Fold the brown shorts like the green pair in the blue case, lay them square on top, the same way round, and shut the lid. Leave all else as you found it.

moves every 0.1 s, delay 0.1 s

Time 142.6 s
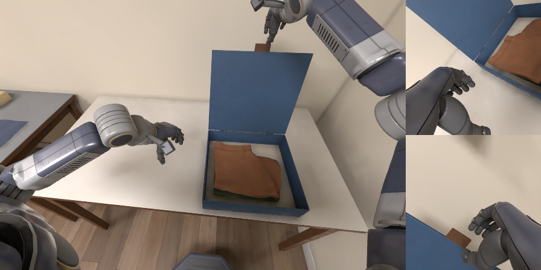C549 R557551405504590543507457590034t515522624i521571625m504572625r488572622l472574609e590544294 L474612325500600500450500413076t515499625i521407625m504408625r488407621l473407608e391588279 E505548

R501499498
hold
hold
R500500499
R500500502
R501500507
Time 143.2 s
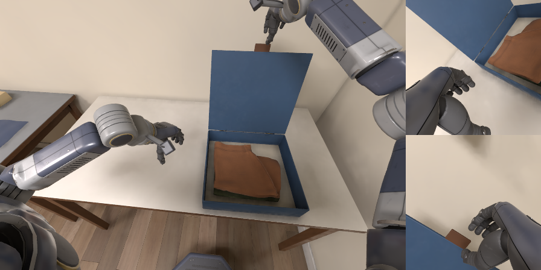C549 R557551405504590543508456590034t515522624i521571625m504572625r488572622l472574609e589544294 L474612325500600500450500413076t515499625i521407625m504408625r488407621l473407608e391588279 E505548

R501502513
R502505518499500501500
R502507520
R502509519499500500500
R501511514499500500500
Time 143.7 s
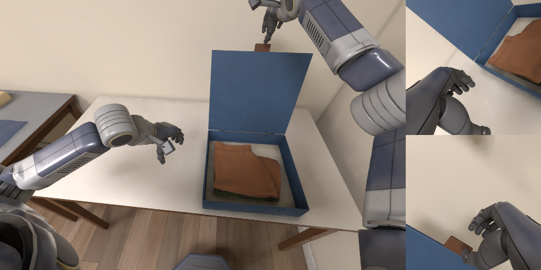C549 R558553414504591542508458590034t515522624i521571625m504572625r488572622l472574609e581545299 L474612325500600500450500413076t515499625i521407625m504408625r488407621l473407608e391588279 E505548

R501513508499500500500
R501515503499500500500
R501518498499500500500
R501520496499500500500
R501518495498500500500
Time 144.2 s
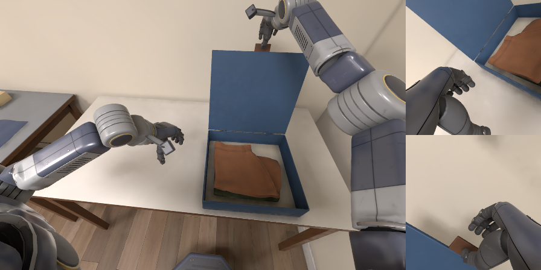C549 R558561419504592540508460591034t515522624i521571625m504572625r488572622l472574609e575548301 L474612325500600500450500413076t515499625i521407625m504408625r488407621l473407608e391588279 E505548

R501515495
R500511495499500500500
R500507496
R500502497e499498500
hold
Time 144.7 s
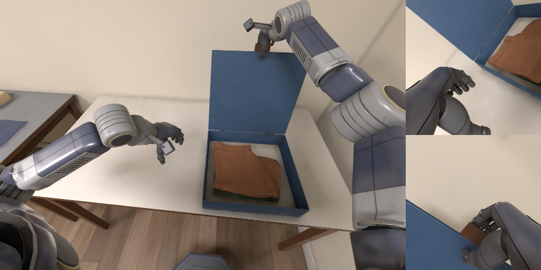C549 R558569417504593537508463592034t515522624i521571625m504572625r488572622l472574609e578552301 L474612325500600500450500413076t515499625i521407625m504408625r488407621l473407608e391588278 E505548

hold
hold
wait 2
R501500497
hold
hold
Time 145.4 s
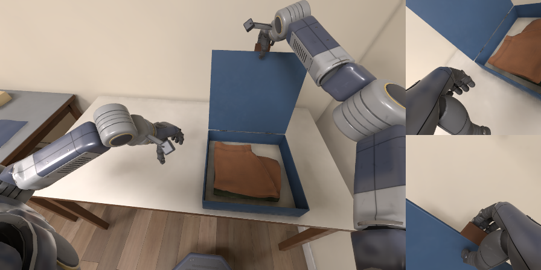C549 R558569417504593537508463592034t515522624i521571625m504572625r488572622l472574609e579551301 L474611325500600500450500413076t515499625i521407625m504408625r488407621l473407608e391588279 E505548

R500499498
hold
R500499497
R500498495
R500498491
R500497487
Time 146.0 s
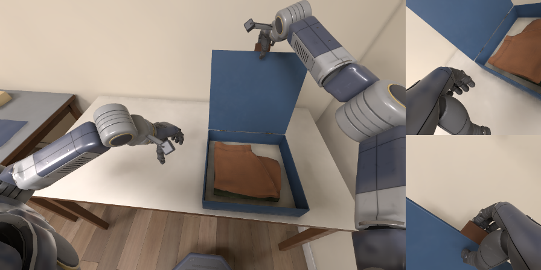C549 R558569416504593537508463592034t515522624i521571625m504572625r488572622l472574609e580551300 L474611325500600500450500413076t515499625i521407625m504408625r488407621l473407608e391588279 E505548

R500497485
R500497484
R499497484
R499498486i500499500
R499499489
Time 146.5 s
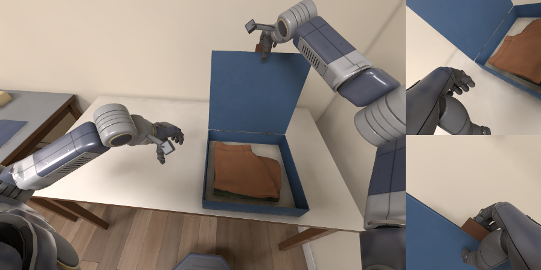C549 R558567409504593538508462592035t515522624i521572625m504572625r488572622l472574609e587551297 L474611325500600500450500413076t515499625i521407625m504408625r488407621l473407608e391588279 E505548

hold
Ri500498500
R500499499
hold
hold
hold
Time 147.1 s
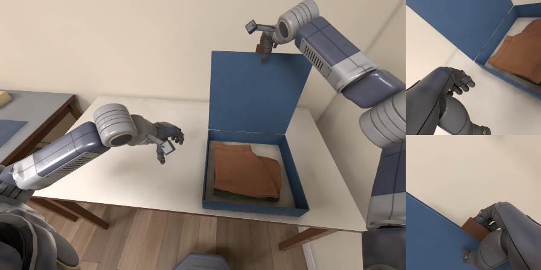C549 R557567407504593537508463592034t515522624i521571625m504572625r488572622l472574609e589551296 L474611325500600500450500413076t515499625i521407625m504408625r488407621l473407608e391588279 E505548

hold
B499500500
B497500500
B495500500
B493500500
B492500500
Ri499500499 B491500500
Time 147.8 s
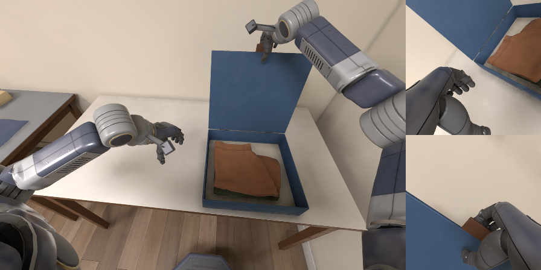C549 R557567407504593537508463592034t515522624i521571625m504572625r488572622l472574609e589551295 L474611324500600500450500413076t515499625i521407625m504408625r488407621l473407608e391588278 E505548

B491500500
B490500500
Ri500500501 B490500500
B490500500
B491500500
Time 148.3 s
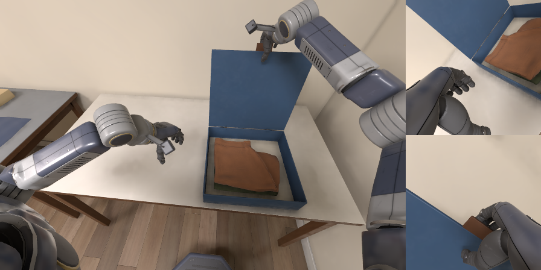C549 R557567407504593537508463592035t515522624i520572625m504572625r488572622l472574609e589551296 L474611325500600500450500413076t515499625i521407625m504408625r488407621l473407608e391588278 E505548

Ri501499500 B491500500
B491500500
B492500500
B494500500
B496500500
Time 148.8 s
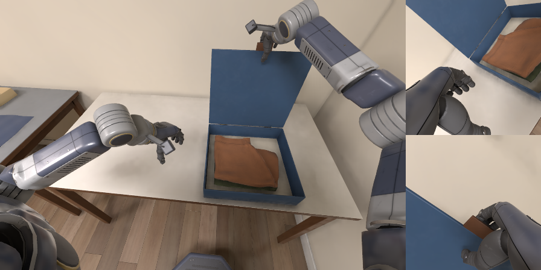C549 R557567407504593537508463592034t515522624i521571626m504572625r488572622l472574609e589551296 L474611325500600500450500413076t515499625i521407625m504408625r488407621l473407608e391588279 E505548

B497500500
R500500499
B499500500
B498500500
B496500500
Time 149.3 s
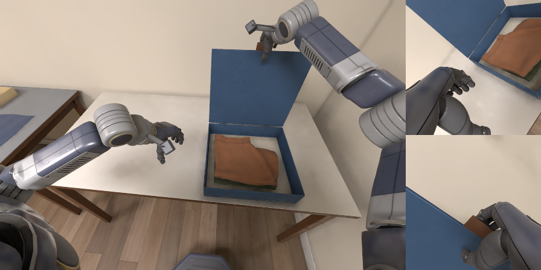C549 R557567407504593537508463592034t515522624i521571626m504572625r488572622l472574609e589551296 L474611325500600500450500413076t515499625i521407625m504408625r488407621l473407608e391588279 E505548

B495500499
B494500499
B492500500
B491500501
B490500500
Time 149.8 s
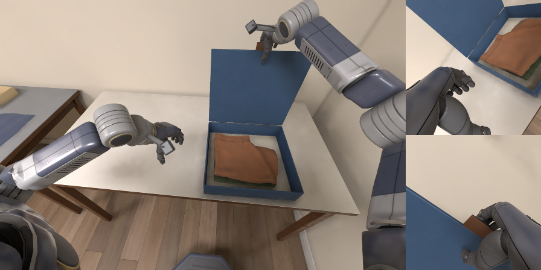C549 R557567407504593537508463592034t515522624i521571626m504572625r488572622l472574609e590551296 L474611324500600500450500413076t515499625i521407625m504408625r488407621l473407608e391588278 E505548

B490500500
B490500500
B490500500
B490500500
B491500500
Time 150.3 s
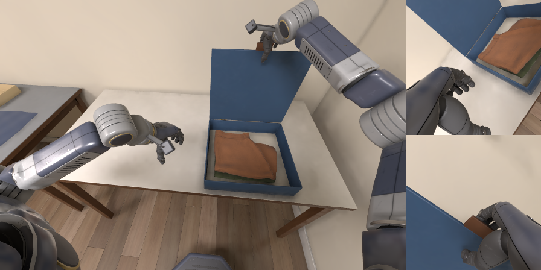C549 R557567407504593537508463592034t515522624i521571626m504572625r488572622l472574609e589551295 L474611325500600500450500413076t515499625i521407625m504408625r488407621l473407608e391588278 E505548

B492500500
B493500500
B494500500
B496500500
B498500500
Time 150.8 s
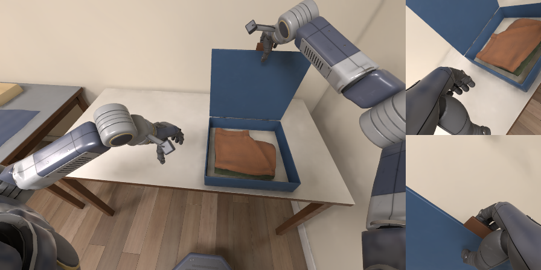C549 R557567407504593537508462592034t515522624i521571626m504572625r488572622l472574609e589551296 L474611325500600500450500413076t515499625i521407625m504408625r488407621l473407608e391588279 E505548

hold
B499500499
B497500499
B496500500
B494500501
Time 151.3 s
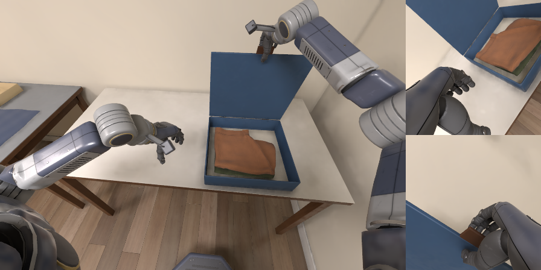C549 R557568407504593537508463592035t515522624i521571626m504572625r488572622l472574609e589551295 L474611325500600500450500413076t515499625i521407625m504408625r488407621l473407608e391588278 E505548

B493500500
B491500500
B491500500
B490500500
B490500500
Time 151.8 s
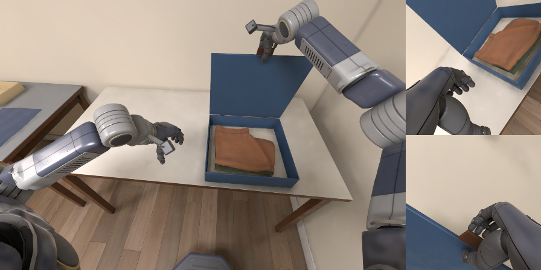C549 R557567407504593537508463592035t515522624i521571626m504572625r488572622l472574609e590551296 L474611325500600500450500413076t515499625i521407625m504408625r488407621l473407608e391588279 E505548

B490500500
B490500500
B491500500
B492500500
B493500500
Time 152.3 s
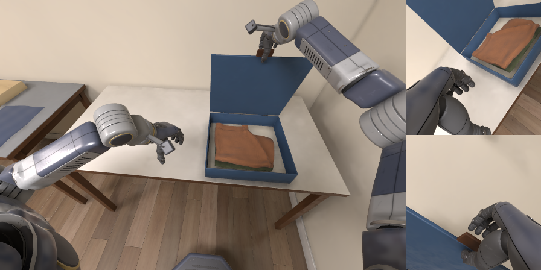C549 R557567407504593537508463592035t515522624i521571626m504572625r488572622l472574609e589551296 L474611325500600500450500413076t515499625i521407625m504408625r488407621l473407608e391588279 E505548

B495500500
B497500500
Rt501501501 B498500499
hold
Rt500502500
